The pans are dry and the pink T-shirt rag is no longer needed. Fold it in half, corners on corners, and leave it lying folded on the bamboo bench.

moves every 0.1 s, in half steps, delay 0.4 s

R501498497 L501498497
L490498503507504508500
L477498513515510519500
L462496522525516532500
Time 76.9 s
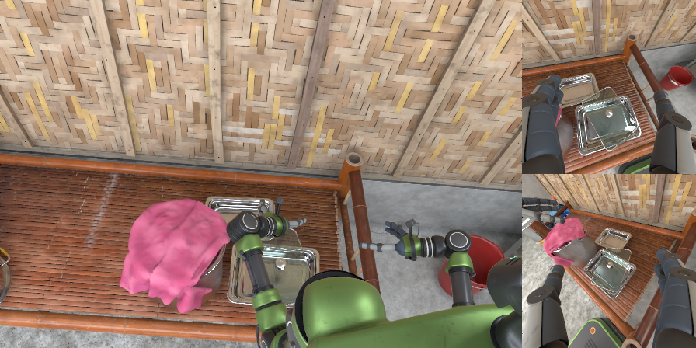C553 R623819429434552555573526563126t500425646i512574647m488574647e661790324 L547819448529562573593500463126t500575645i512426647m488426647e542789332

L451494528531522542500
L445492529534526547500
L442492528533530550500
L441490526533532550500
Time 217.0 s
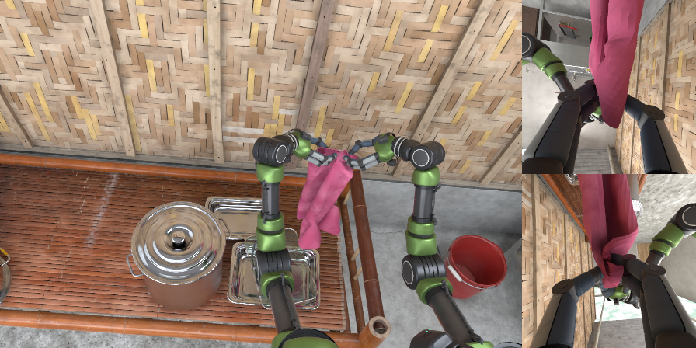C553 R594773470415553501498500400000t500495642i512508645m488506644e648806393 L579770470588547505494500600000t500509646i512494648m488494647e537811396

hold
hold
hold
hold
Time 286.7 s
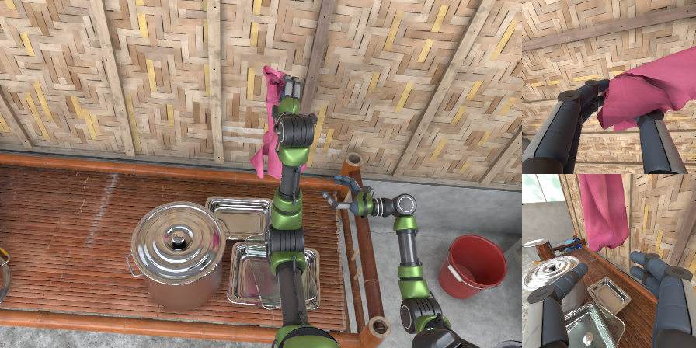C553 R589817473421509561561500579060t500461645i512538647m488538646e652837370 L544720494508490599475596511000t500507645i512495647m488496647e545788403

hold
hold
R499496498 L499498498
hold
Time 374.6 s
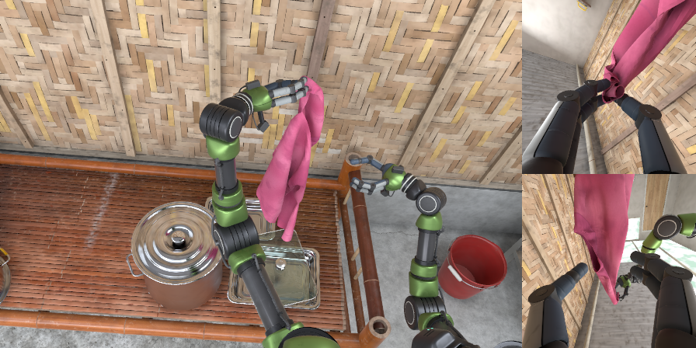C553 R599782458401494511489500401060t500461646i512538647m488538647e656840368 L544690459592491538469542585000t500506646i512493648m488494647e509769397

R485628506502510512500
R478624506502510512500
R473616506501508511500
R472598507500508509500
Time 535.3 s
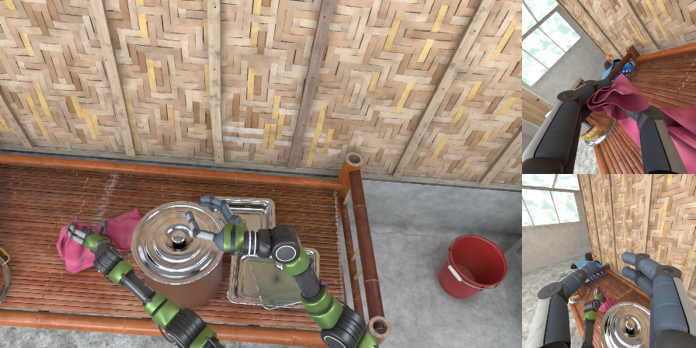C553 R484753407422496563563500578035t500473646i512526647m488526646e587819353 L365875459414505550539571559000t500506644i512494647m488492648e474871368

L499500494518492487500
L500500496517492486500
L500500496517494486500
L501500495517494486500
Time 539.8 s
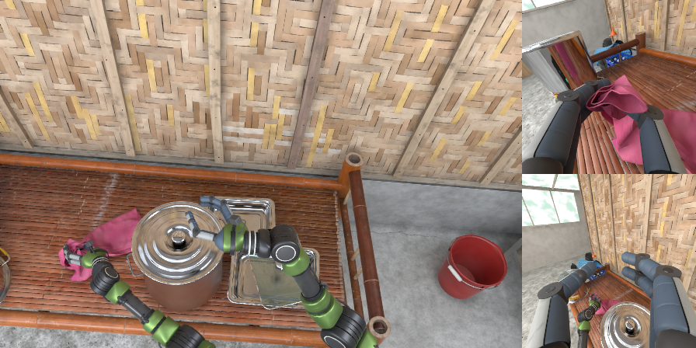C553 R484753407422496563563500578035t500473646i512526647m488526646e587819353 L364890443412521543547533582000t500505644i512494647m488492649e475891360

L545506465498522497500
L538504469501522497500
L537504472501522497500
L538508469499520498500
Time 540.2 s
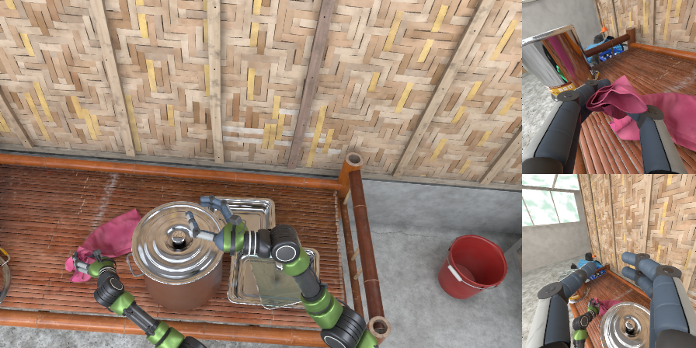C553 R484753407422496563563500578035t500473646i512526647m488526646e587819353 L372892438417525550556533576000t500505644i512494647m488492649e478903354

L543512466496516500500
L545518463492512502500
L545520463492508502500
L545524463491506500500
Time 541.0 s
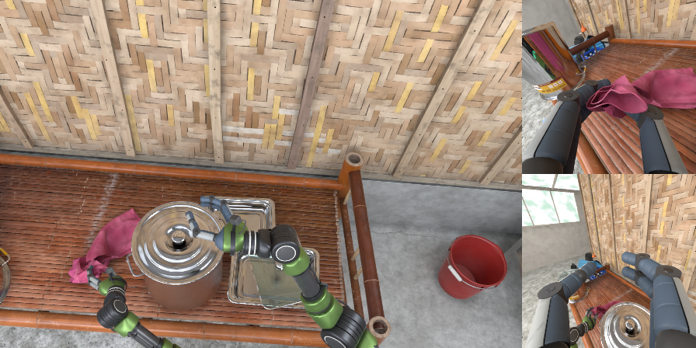C553 R484753407422496563563500578035t500473646i512526647m488526646e587819353 L388898426428529563569536563000t500505644i512494647m488492649e482916346

L540538470489504497500
L539542471485504502500
L536542475481506504500
L533542477480506502500
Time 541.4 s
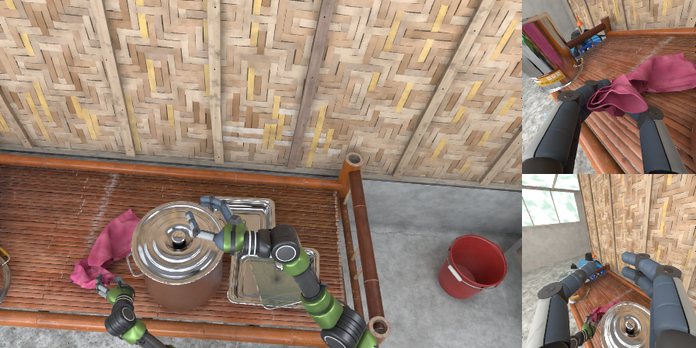C553 R484753407422496563563500578035t500473646i512526647m488526646e587819353 L394903421429533563571537560000t500505644i512494647m488492649e487923342

L530544480479506500500
L529546481479506500500
L528550484478506498500
L525548483480506498500
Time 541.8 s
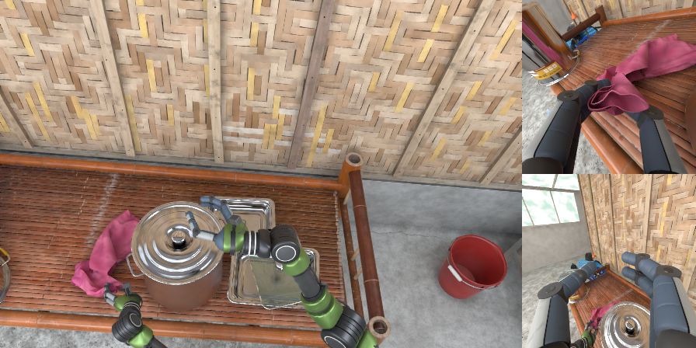C553 R484753407422496563563500578035t500473646i512526647m488526646e587819353 L401912416431540561572544553000t500505644i512494647m488492649e492928340

L517532490486504499500
L510516494
hold
hold
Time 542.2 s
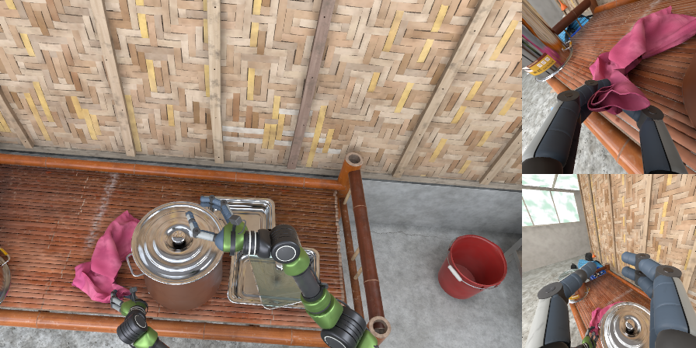C553 R484753407422496563563500578035t500473646i512526647m488526646e587819353 L406921414434547558574549545000t500505644i512494647m488492649e495930339

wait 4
L505500497498504504500
L507502496494508506500
L510504494492512509500
L510504494492514509500
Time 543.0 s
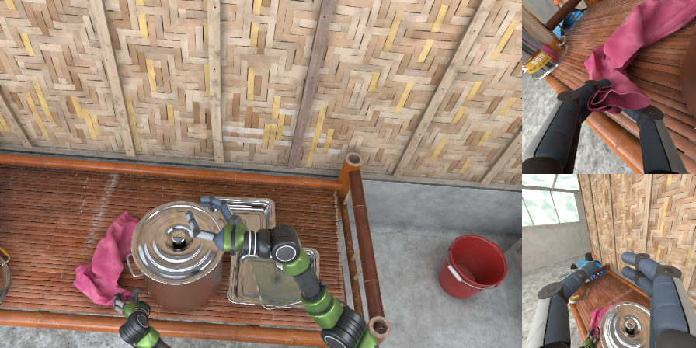C553 R484753407422496563563500578035t500473646i512526647m488526646e587819353 L407922413434548557575550544000t500505644i512494647m488492649e496931339

L510504494490514510500
L511506496490514510500
L511506496490512510500
L511506496490512510500
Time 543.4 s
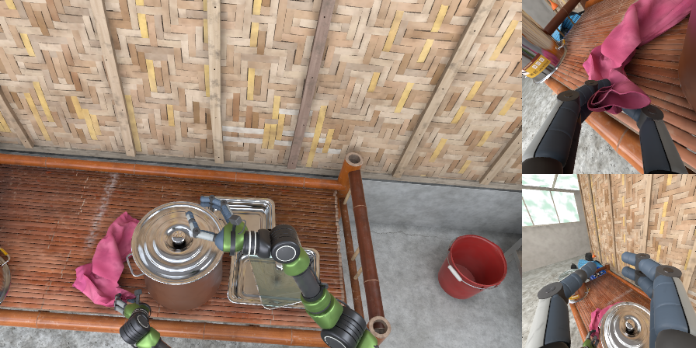C553 R484753407422496563563500578035t500473646i512526647m488526646e587819353 L408923413435548560575556536000t500505644i512494647m488492649e496931339

L510504494493512511500
L509504495493514511500
L509506495490514510500
L509504495490514510500
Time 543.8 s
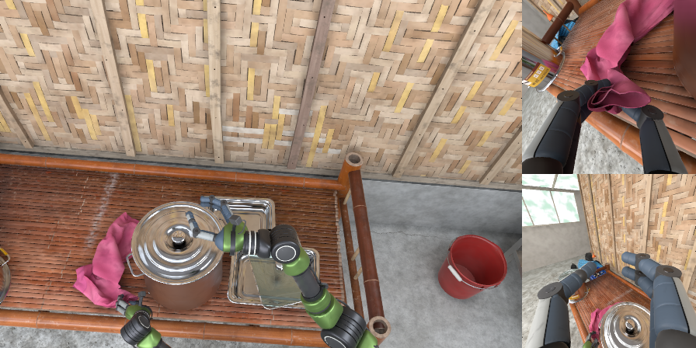C553 R484753407422496563563500578035t500473646i512526647m488526646e587819353 L410925412437547561573563527000t500505644i512494647m488492649e497932339

L510504494491512512500
L510504494493512511500
L510506497493512511500
L509506495491514512500
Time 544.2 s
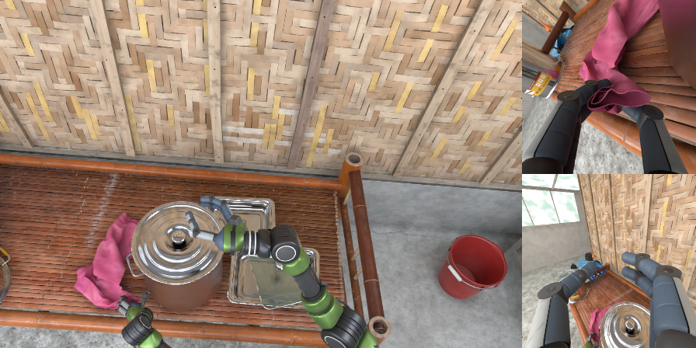C553 R484753407422496563563500578035t500473646i512526647m488526646e587819353 L411926412439547564571569517000t500505644i512494647m488492649e497933338

L509506495491512512500
L509506495491512512500
L509506495491512512500
L509508495492512514500
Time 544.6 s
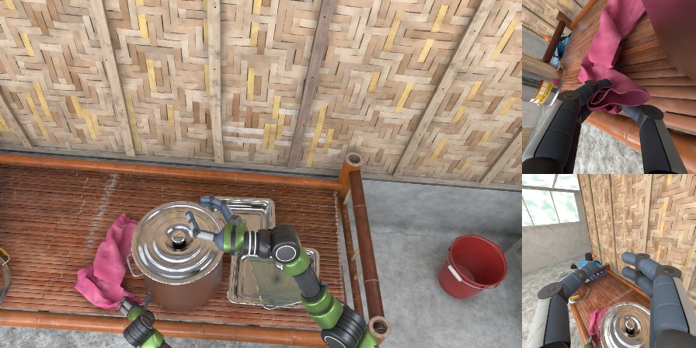C553 R484753407422496563563500578035t500473646i512526647m488526646e587819353 L413927411441546566567573510000t500505644i512494647m488492649e499934338

L510508494492512514500
L509508495494512513500
L509506495494512513500
L509506495492510514500
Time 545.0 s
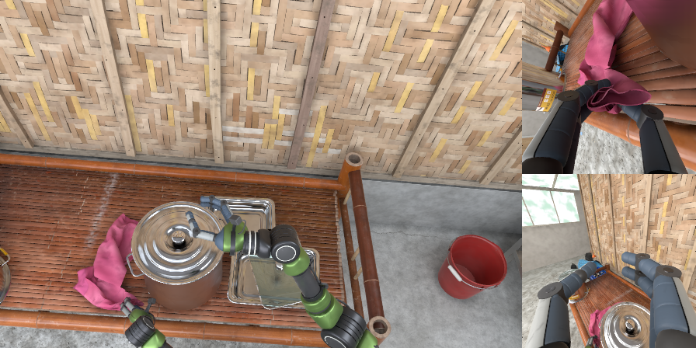C553 R484753407422496563563500578035t500473646i512526647m488526646e587819353 L414929410442545568561579500000t500505644i512494647m488492649e500935337

L509508495491510512500
L509508495491512512500
L507506496491512512500
L507506496491512512500
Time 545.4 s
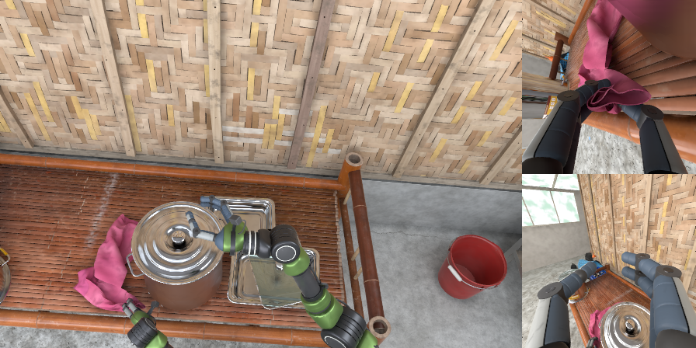C553 R484753407422496563563500578035t500473646i512526647m488526646e587819353 L415930410443544570555583493000t500505644i512494647m488492649e502936337

L508506498491512512500
L509508495491512512500
L509508495491512512500
L507508496490510510500
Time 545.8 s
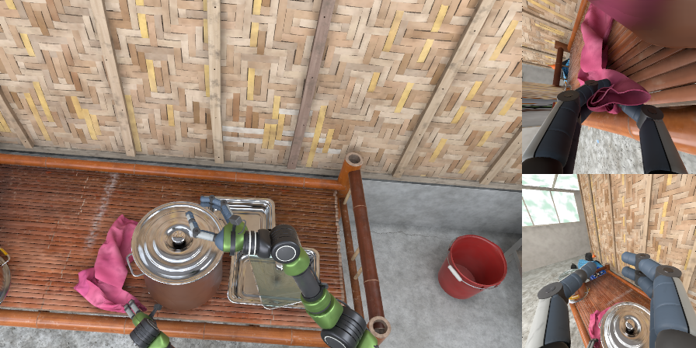C553 R484753407422496563563500578035t500473646i512526647m488526646e587819353 L416932409445543571548586485000t500505644i512494647m488492649e503937336

hold
L503500498
hold
hold
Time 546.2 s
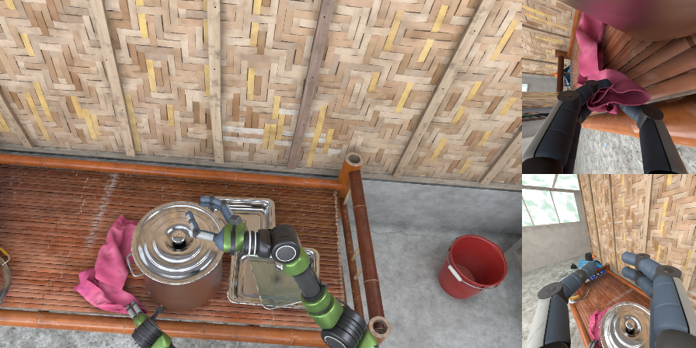C553 R484753407422496563563500578035t500473646i512526647m488526646e587819353 L418934409447544573540588476000t500505644i512494647m488492649e505938336

hold
L500496500501502502500t500474484i500523487m500527485
Lt500485491i500513492m500516490
L499496498503504501500t500508499i500492498m500495497
L501494497t500524501i500479499m500480498
L501494495503502501500t500528503i500475500m500478499
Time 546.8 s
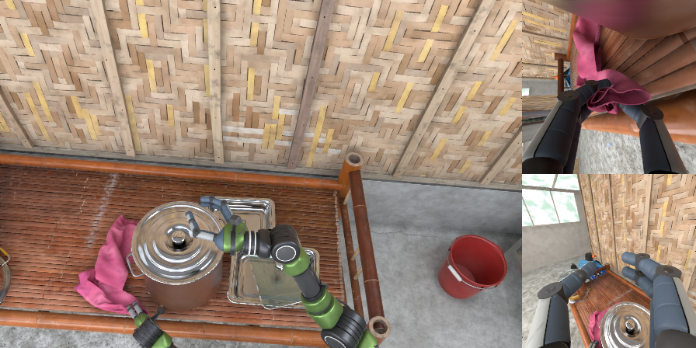C553 R484753407422496563563500578035t500473646i512526647m488526646e587819353 L418934409448544573539588475000t500505644i512494647m488492649e505938336

L504492495504502502500t500521502m500481500
L508492491504504502500t500508500i500491500m500492500
L511490487505506501500t500501500i500498500
L517488481505506501500
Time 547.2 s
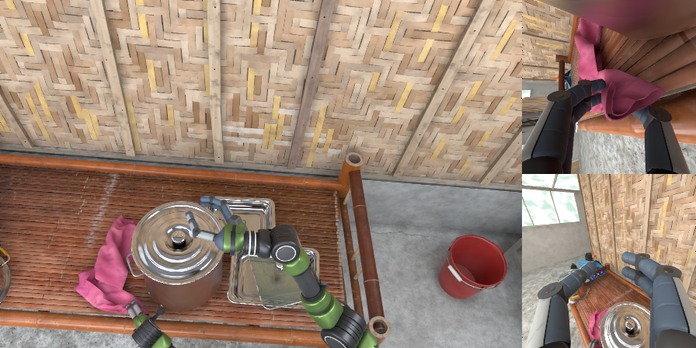C553 R484753407422496563563500578035t500473646i512526647m488526646e587819353 L418934409449543574538589475037t500528645i512474646m488474647e505938336

L521488476505506501500
L525488474505508501500
L526488473505508501500
L525486472508506502500
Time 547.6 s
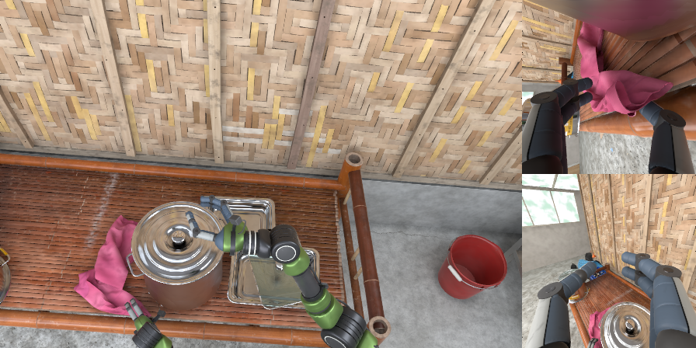C553 R484753407422496563563500578035t500473646i512526647m488526646e587819353 L420933407450541577537590476046t500532645i512469646m488469647e506939334

L527484471510504501500
L527480471512504500500
L529478470512504500500
L531478466512504500500
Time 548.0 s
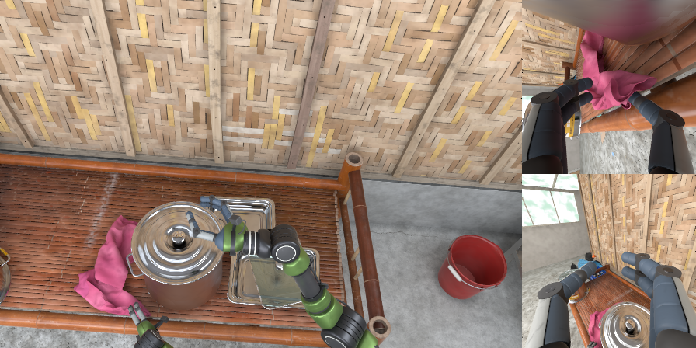C553 R484753407422496563563500578035t500473646i512526647m488526646e587819353 L424931403453537580535591478045t500532646i512469646m488469647e508941331

L532480468512504500500
L523484475
hold
hold
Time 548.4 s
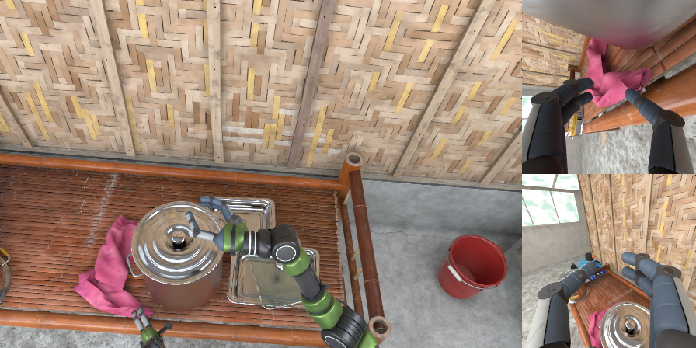C553 R484753407422496563563500578035t500473646i512526647m488526646e587819353 L429927398455532583534592483045t500532646i512469646m488469647e512944327

L502498499
hold
hold
hold
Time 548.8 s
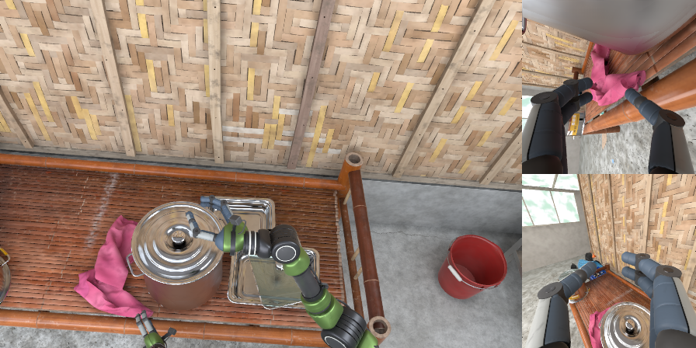C553 R484753407422496563563500578035t500473646i512526647m488526646e588819353 L432926395456529585534593486045t500532646i512469646m488469647e514945325

L491488500506496494500t500509500i500492500m500492500
L479478503514490488500t500517500i500483500m500483500
L468466504521484484500t500518500i500482500m500482500
L463462507521480481500
L458458510522480478500
L454456512520480475500
L451454514516482472500
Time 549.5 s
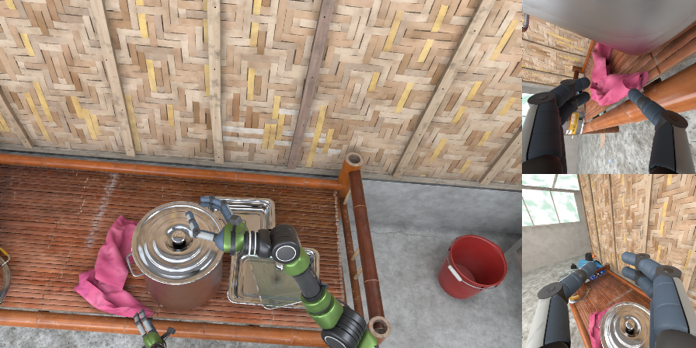C553 R485753407422496563563500578035t500473646i512526647m488526646e587819353 L429924395454527585539592492068t500543646i512458647m488458647e512944325

L452456516515484470500
L453456518513484470500
L455460519513484470500
L459460521513484470500
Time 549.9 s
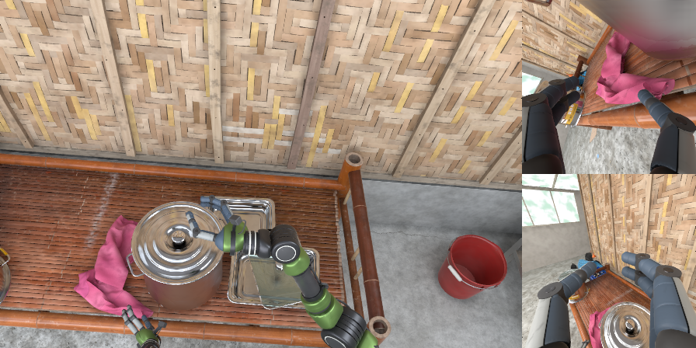C553 R484753407422496563563500578035t500473646i512526647m488526646e587819353 L420916397447524581553585510084t500551646i512450646m488450647e505940327

L460462523513484470500
L461464525514484469500
L461464525515482470500
L461466525516482472500
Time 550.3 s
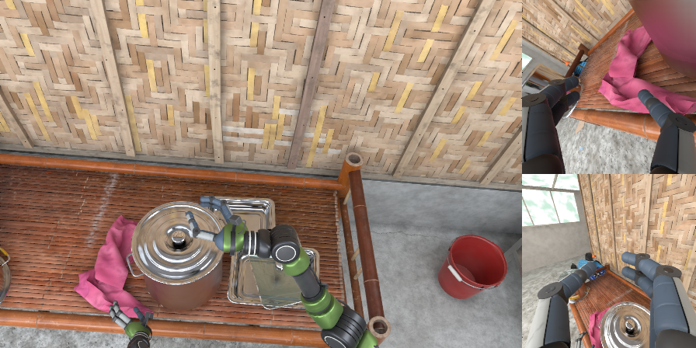C553 R484753407422496563563500578035t500473646i512526647m488526646e587819353 L413910400444527579564574520084t500551646i512450646m488450647e496934330

L461468525516482472500
L462470526517482474500
L463472528517482474500
L461474529518480476500
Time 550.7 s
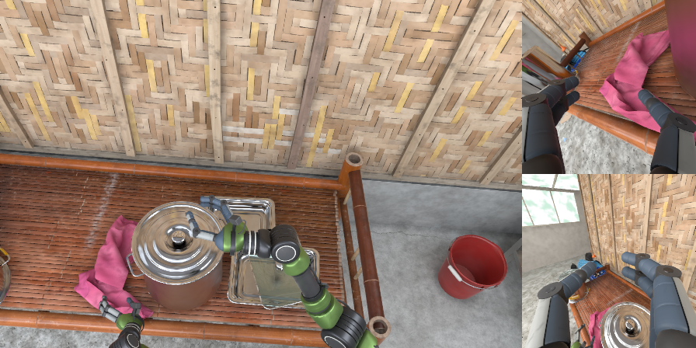C553 R484753407422496563563500578035t500473646i512526647m488526646e587819353 L406904405442531575574559533084t500551646i512450646m488450647e489928333

L460474530518480476500
L455476530518478476500
L452478532518478476500
L450480533519478477500
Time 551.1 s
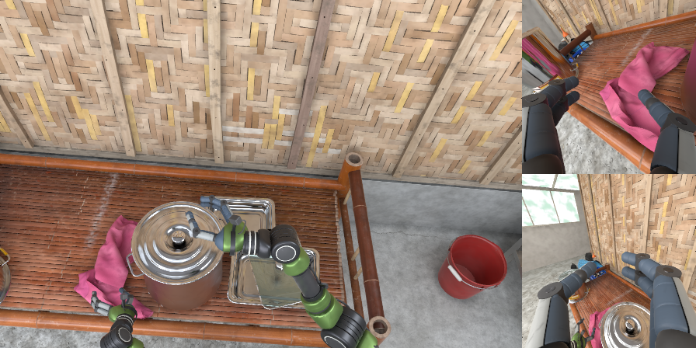C553 R484753407422496563563500578035t500473646i512526647m488526646e587819353 L399900409439533572578543546084t500551646i512450646m488450647e484922336

L451482535519478477500
L453484534519478477500
L456486532520478479500
L462490526517480481500
